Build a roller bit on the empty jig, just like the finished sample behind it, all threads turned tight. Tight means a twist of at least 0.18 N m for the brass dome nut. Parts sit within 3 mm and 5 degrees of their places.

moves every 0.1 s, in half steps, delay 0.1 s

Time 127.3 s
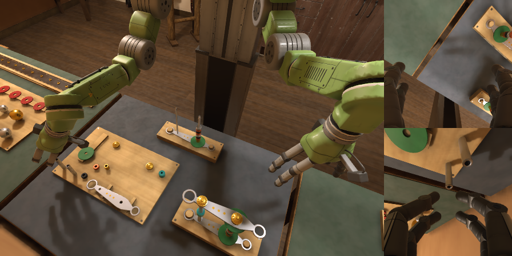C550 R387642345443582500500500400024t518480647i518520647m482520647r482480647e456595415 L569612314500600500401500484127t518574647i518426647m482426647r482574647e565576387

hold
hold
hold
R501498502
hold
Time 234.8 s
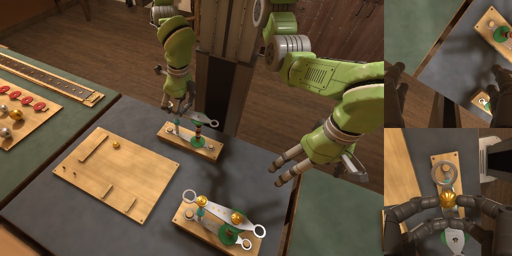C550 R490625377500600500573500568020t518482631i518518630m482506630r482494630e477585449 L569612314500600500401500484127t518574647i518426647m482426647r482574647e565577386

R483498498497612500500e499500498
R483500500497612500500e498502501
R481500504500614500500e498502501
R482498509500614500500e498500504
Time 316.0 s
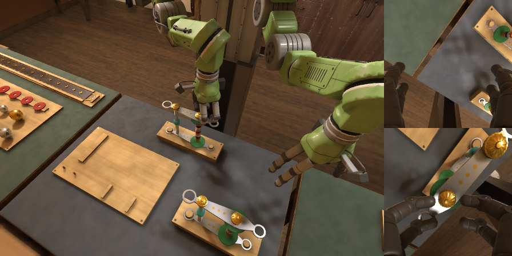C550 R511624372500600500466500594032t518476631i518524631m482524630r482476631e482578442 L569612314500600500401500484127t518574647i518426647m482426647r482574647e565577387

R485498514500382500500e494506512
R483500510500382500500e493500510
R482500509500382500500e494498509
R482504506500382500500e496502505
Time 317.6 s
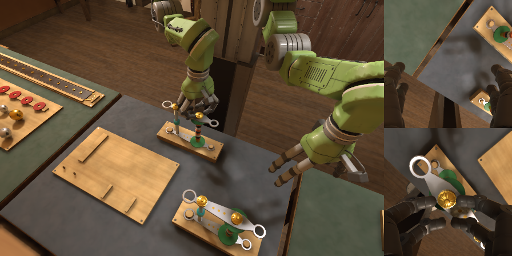C550 R505626374500600500408500460026t518477631i518519630m482511630r482490631e480579446 L569612314500600500401500484127t518574647i518426647m482426647r482574647e565577387

Rm500495500r500505500
Rt500508498i500493497m500495497r500506496
Rt500516493i500481490m500484488r500516487
Rt500522488i500472481m500475478r500525477
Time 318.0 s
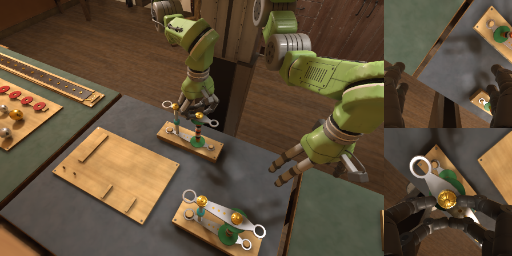C550 R505626374500600500408500460024t518479630i518518630m482507631r482494631e480579446 L569612314500600500401500484127t518574647i518426647m482426647r482574647e565577386

R500500503500506500500t500521487i500471479m500474476r500526476
R505500504500538500500t501522486i500469478m500472476r500528475
R509502506500566500500r500527477
R506502505500552500500
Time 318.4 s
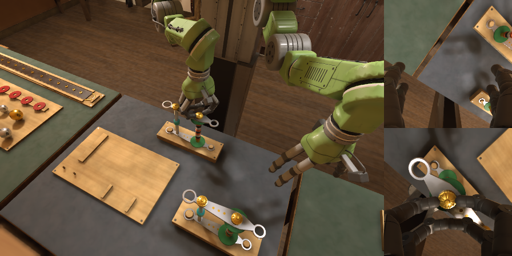C550 R505626375500600500404500471020t518482630i518518630m482505629r482495629e480580446 L569612314500600500401500484127t518574647i518426647m482426647r482574647e565577387

Rt499522486i500468477
hold
hold
R506504501500546500500
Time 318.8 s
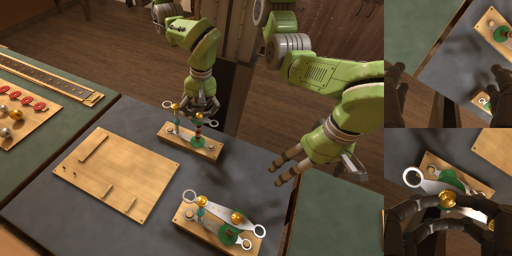C550 R506625375500600499400500494019t519483631i518518630m482505629r482495629e480581445 L569612314500600500401500484127t518574647i518426647m482426647r482574647e565577386

R510504500500586500500
R506504501502564499500
R500504503503524500500
hold
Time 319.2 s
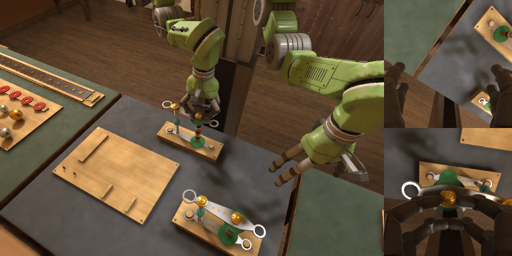C550 R508625374500600499405500533019t518484631i518518631m482505629r482495629e481583444 L569612314500600500401500484127t518574647i518426647m482426647r482574647e565577386

hold
R502504499500544500500
R508504497500582500500
R504504499500562500500
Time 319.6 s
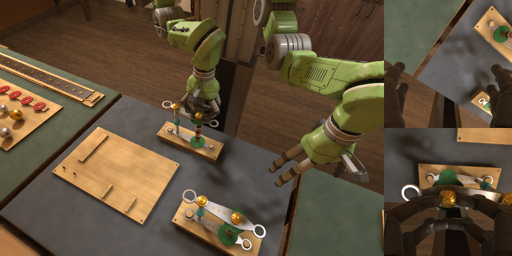C550 R509625374500600499411500546019t518483631i518518631m482505629r482495629e481584443 L569612314500600500401500484127t518574647i518426647m482426647r482574647e565577386

R498504501502524499500
hold
hold
hold
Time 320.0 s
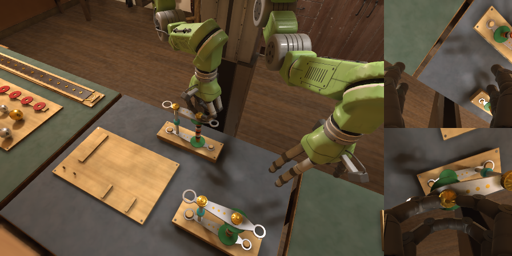C550 R510625374500600500427500568019t518483631i518518631m482505629r482495629e482585442 L569612314500600500401500484127t518574647i518426647m482426647r482574647e565577386

hold
hold
hold
R500504497501546502500e502500493
R504504492500584500500e504498489
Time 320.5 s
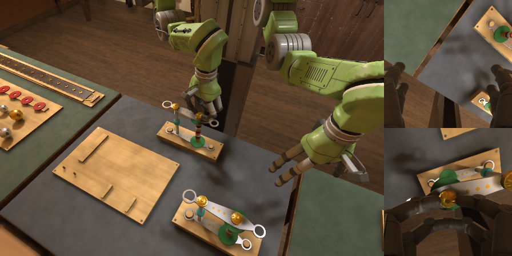C550 R510625374500600500427500568019t518483631i518518631m482505629r482495629e482585442 L569612314500600500401500484127t518574647i518426647m482426647r482574647e565577386

R501504494500562500500t500521484e502498493
hold
R495504504502506499500
R495504504502502499500
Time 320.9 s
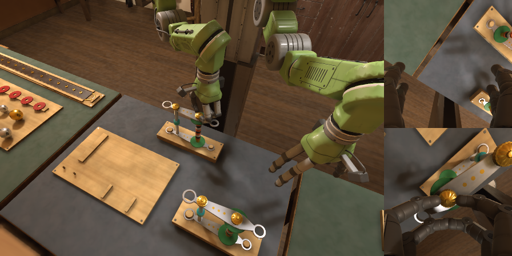C550 R511625372500600499459500591019t518483631i518518631m482505629r482495629e482585441 L569612314500600500401500484127t518574647i518426647m482426647r482574647e565577386

R495504504500508500500
R498504497500544500500
R498504491502578499500e503506488
R496504495502560499500e501500492
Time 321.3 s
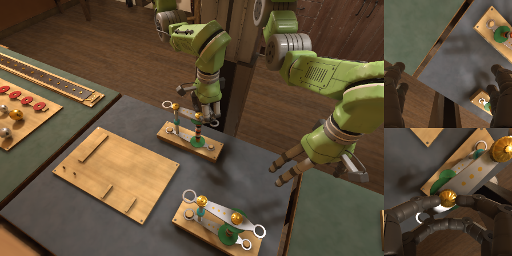C550 R511625371500600499473500596019t518483631i518518631m482505629r482495629e483585440 L569612314500600500401500484127t518574647i518426647m482426647r482574647e565577387

R496504501500524500500
hold
hold
R495504496500544500500
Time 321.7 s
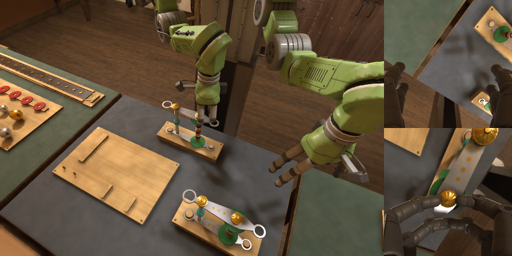C550 R511625370500600500499500600019t518483631i518518631m482505629r482495629e483585439 L569612314500600500401500484127t518574647i518426647m482426647r482574647e565577387

R494504492502582499500e502506489
R494504495502562499500e500502493
R494504502500524500500
hold
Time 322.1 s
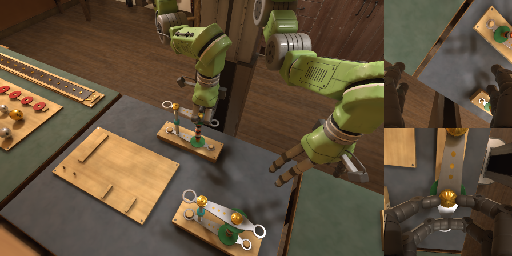C550 R511625368500600500537500593019t518483631i518518631m482505629r482495629e484586437 L569612314500600500401500484127t518574647i518426647m482426647r482574647e565577387

R496504505
R495504504499506498500
R492504499499544498500e499498498 Le500502497
R489504496500576500500
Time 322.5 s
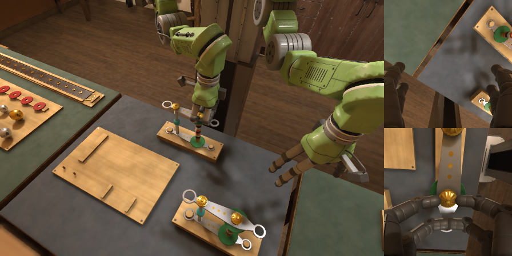C550 R511625368500600500539500592019t518483631i518518631m482505629r482495629e484586437 L569612314500600500401500484127t518574647i518426647m482426647r482574647e565576387

R492504496502558499500
R497506500502524499500
hold
hold
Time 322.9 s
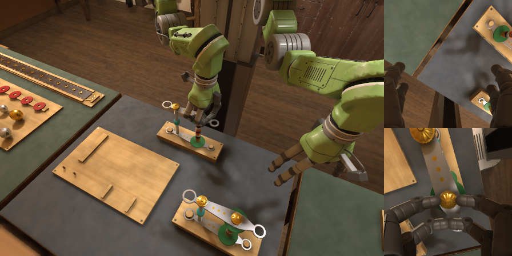C550 R509625367500600500570500572019t518483631i518518631m482505629r482495629e484586436 L569612314500600500401500484127t518574647i518426647m482426647r482574647e565577386

R500504503
R500502503t500516489i501474483m500478484r500522483
Rt500506497i500490496m500491496r500509496
Rt500499500i500500501m500499500r500501500
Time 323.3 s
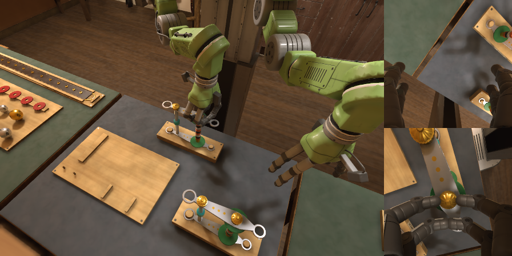C550 R509625367500600500570500571019t518483631i518518631m482505629r482495629e484585436 L569612314500600500401500484127t518574647i518426647m482426647r482574647e565577386

Rt500499500i500501500m500501500r500499500
Rt500498500i500502500m500502499r500499499
Rt500497500i500503500m500502499r500498499
Rt500495500i500506500m500506500r500493500
Rt500490500i500512499m500515500r500484500
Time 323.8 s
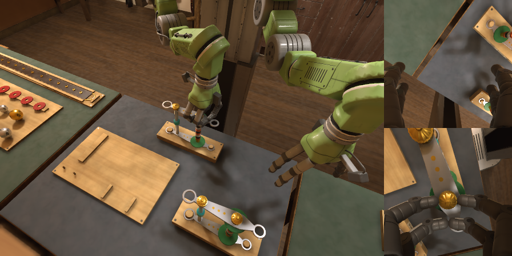C550 R510626367500600501570500571025t518480631i518521632m482508629r482492630e484586436 L569612314500600500401500484127t518574647i518426647m482426647r482574647e565577386

Rt500494500i500508499m500515501
Rt500499500i500502499
R500498503i500497500r500495501
Ri500495500
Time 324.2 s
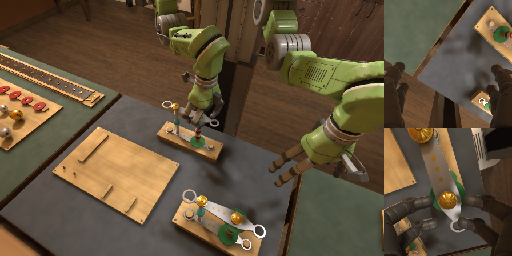C550 R510626367500600500570500571038t518474631i518529631m482522630r482478630e484586436 L569612314500600500401500484127t518574647i518426647m482426647r482574647e565577386

hold
hold
hold
R500494503
R501490502499508498500
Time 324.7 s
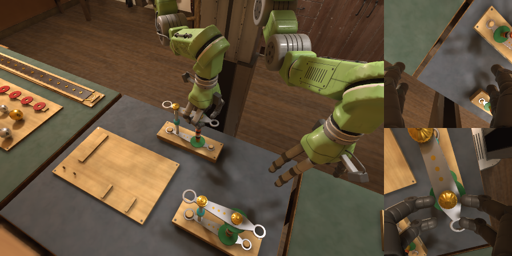C550 R510626367500600500570500571033t518476631i518524631m482523630r482476631e484586436 L569612314500600500401500484127t518574647i518426647m482426647r482574647e565577386

R496492498499544498500
R489498496500584500500
R485500496500604500500
R483500498500606500500
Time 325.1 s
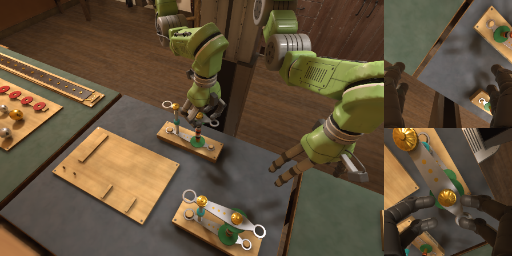C550 R509624366500600500589500545033t518476631i518524631m482523630r482476631e484587435 L569612314500600500401500484127t518574647i518426647m482426647r482574647e565577386

R484504502500606500500
R484508505500598500500t500503500i500497500m500497500r500503500
R489506506500562500500t500505500i500495500m500495500r500505500
Ri500495500r500505500
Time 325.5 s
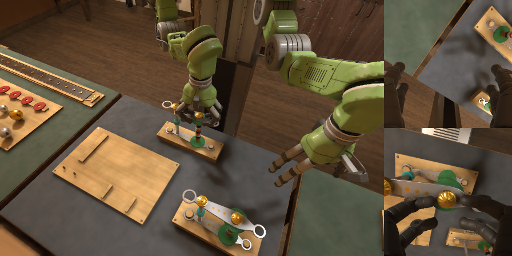C550 R506625366500600500595500469032t518476631i518524631m482523630r482477631e483591434 L569612314500600500401500484127t518574647i518426647m482426647r482574647e565577387

Rt500503500i500495500m500495500r500505500
Rt500503500i500495500m500495500r500505500
R500498503500500500500t500498500i500498500m500495500r500505500
Ri500500499m500495501r500505500
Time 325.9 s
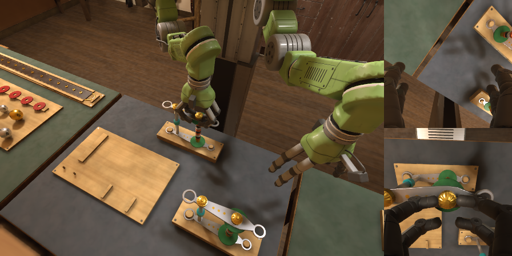C550 R505626366500600500592500460022t518480631i518519631m482517630r482483631e483591434 L569612314500600500401500484127t518574647i518426647m482426647r482574647e565577386

Rm500495500r500505499
Rm500495500r500505500
Rm500495500r500505500
Rm500495500r500505500
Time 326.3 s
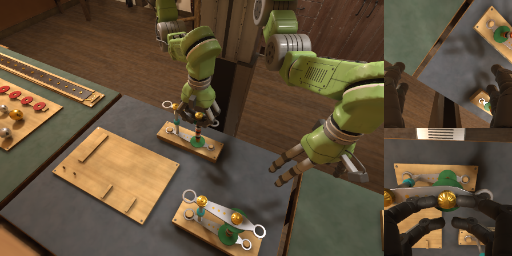C550 R505626366500600500591500460025t518478631i518519630m482511631r482489630e483591434 L569612314500600500401500484127t518574647i518426647m482426647r482574647e565577386

Rm500495500r500505500
Rt500506498i500495498m500495497r500505497
Rt500515494i500483491m500485489r500515489
Rt500521488i500473482m500476479r500524479
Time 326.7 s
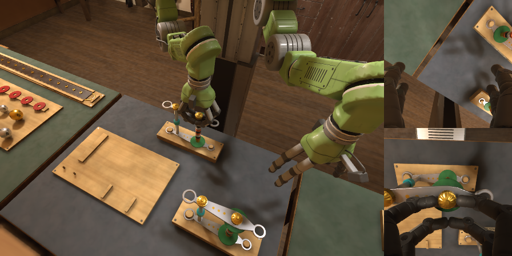C550 R505626366500600500592500460024t518479630i518519630m482507631r482493631e483591434 L569612314500600500401500484127t518574647i518426647m482426647r482574647e565577386

Rt500520487i500472480m500475478r500525478
R500500503500504500500t501522486i500469478m500473477r500526478
R498502504500522500500r500527478
R494502505500540500500
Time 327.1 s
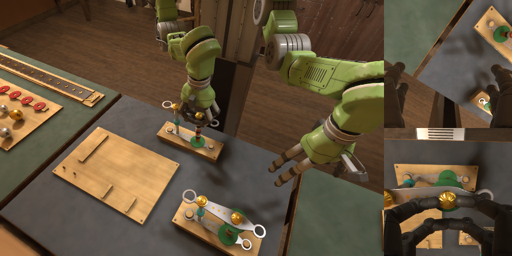C550 R505626366500600500591500458020t517482630i518518630m482505629r482495628e483591434 L569612314500600500401500484127t518574647i518426647m482426647r482574647e565577386

R494502505500532500500
R498504504
hold
hold
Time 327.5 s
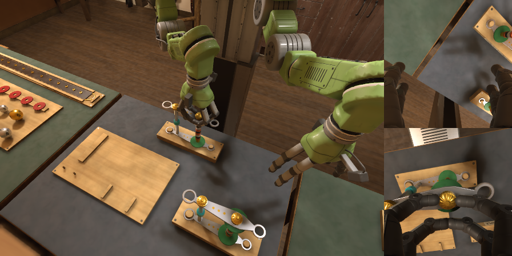C550 R504625367500600500582500442020t520482630i518518630m482505629r482495629e483591435 L569612314500600500401500484127t518574647i518426647m482426647r482574647e565577386

R498500501
R498498501t498519489i500475484m500478483r500521483
Rt499506497i500490496m500491495r500508495
Rt500499500i500499500m500499500r500501500
